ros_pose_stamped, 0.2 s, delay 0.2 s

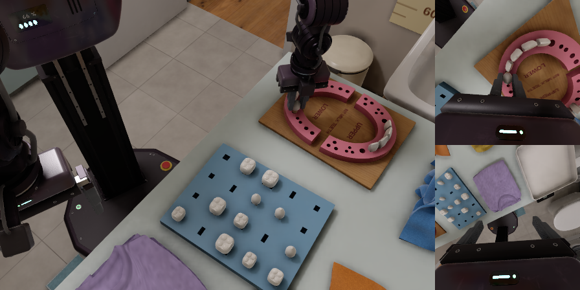R 488 -133 331, 1 1 -100, 1 -100 -1, 110. L 307 442 62, 0 0 -100, 35 94 0, 20. Base. Camera 788 -42 831, -50 27 -82, 49 87 -1
right_pose: {position: {x: 0.4881, y: -0.1328, z: 0.3313}, orientation: {x: -1.000, y: -0.003, z: -0.003, w: 0.003}}
right_gripper: {position: 0.1100}
left_pose: {position: {x: 0.3067, y: 0.4416, z: 0.0624}, orientation: {x: 0.176, y: 0.984, z: 0.001, w: 0.001}}
left_gripper: {position: 0.0197}
base: {forward: 0.0000, left: 0.0000, turn_left: 0.000}

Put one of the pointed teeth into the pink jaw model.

right_pose: {position: {x: 0.4875, y: -0.1334, z: 0.3317}, orientation: {x: -1.000, y: -0.003, z: -0.003, w: 0.003}}
left_pose: {position: {x: 0.3061, y: 0.4403, z: 0.0463}, orientation: {x: 0.176, y: 0.984, z: 0.001, w: 0.002}}
left_gripper: {position: 0.0000}
base: {forward: 0.0000, left: -0.0001, turn_left: 0.000}
